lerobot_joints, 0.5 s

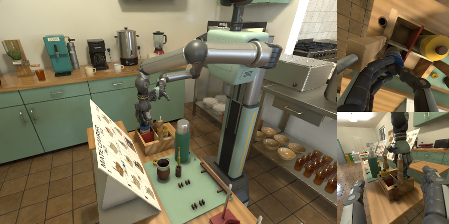R joints -21 36 13 111 -53 28 115, 449 -199 188, 50 87 -3, 87 -50 -1, 126, tips 0 -75 145, 23 74 147, 0 74 147, -23 74 147. L joints 98 -6 -120 63 -64 21 89, 592 -47 134, 1 -1 -100, -30 95 -2, 13, tips 0 14 145, 23 -6 144, 0 -17 147, -23 -6 144. Torso joints 773. Base. Camera 851 810 682, -38 -79 -48, -90 43 0
{"right_j1.pos": -20.8, "right_j2.pos": 35.6, "right_j3.pos": 13.0, "right_j4.pos": 111.4, "right_j5.pos": -53.1, "right_j6.pos": 27.6, "right_j7.pos": 115.1, "right_grip.pos": 100, "right_thumb_x.pos": 0.0, "right_thumb_y.pos": -75.3, "right_thumb_z.pos": 145.1, "right_index_x.pos": 23.0, "right_index_y.pos": 73.6, "right_index_z.pos": 146.7, "right_middle_x.pos": 0.0, "right_middle_y.pos": 73.6, "right_middle_z.pos": 146.7, "right_ring_x.pos": -23.0, "right_ring_y.pos": 73.6, "right_ring_z.pos": 146.7, "left_j1.pos": 98.0, "left_j2.pos": -6.4, "left_j3.pos": -120.0, "left_j4.pos": 62.5, "left_j5.pos": -64.4, "left_j6.pos": 20.5, "left_j7.pos": 89.4, "left_grip.pos": 11, "left_thumb_x.pos": 0.0, "left_thumb_y.pos": 14.2, "left_thumb_z.pos": 145.2, "left_index_x.pos": 23.0, "left_index_y.pos": -5.9, "left_index_z.pos": 143.8, "left_middle_x.pos": 0.0, "left_middle_y.pos": -16.8, "left_middle_z.pos": 147.5, "left_ring_x.pos": -23.0, "left_ring_y.pos": -5.9, "left_ring_z.pos": 143.9, "t1.pos": 772.6, "forward.pos": 0.0, "left.pos": 0.0, "turn_left.pos": 0.0}

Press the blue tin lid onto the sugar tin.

{"right_j1.pos": -20.5, "right_j2.pos": 35.6, "right_j3.pos": 12.8, "right_j4.pos": 111.1, "right_j5.pos": -53.1, "right_j6.pos": 27.5, "right_j7.pos": 115.2, "right_grip.pos": 100, "right_thumb_x.pos": 0.0, "right_thumb_y.pos": -75.3, "right_thumb_z.pos": 145.1, "right_index_x.pos": 23.0, "right_index_y.pos": 73.6, "right_index_z.pos": 146.8, "right_middle_x.pos": 0.0, "right_middle_y.pos": 73.6, "right_middle_z.pos": 146.8, "right_ring_x.pos": -23.0, "right_ring_y.pos": 73.6, "right_ring_z.pos": 146.8, "left_j1.pos": 96.3, "left_j2.pos": -6.7, "left_j3.pos": -120.6, "left_j4.pos": 61.4, "left_j5.pos": -63.3, "left_j6.pos": 19.5, "left_j7.pos": 89.1, "left_grip.pos": 0, "left_thumb_x.pos": 0.0, "left_thumb_y.pos": 4.2, "left_thumb_z.pos": 141.2, "left_index_x.pos": 23.0, "left_index_y.pos": -5.1, "left_index_z.pos": 143.7, "left_middle_x.pos": 0.0, "left_middle_y.pos": 0.3, "left_middle_z.pos": 140.4, "left_ring_x.pos": -23.0, "left_ring_y.pos": -5.7, "left_ring_z.pos": 144.6, "t1.pos": 772.4, "forward.pos": 0.1, "left.pos": 0.0, "turn_left.pos": 0.0}
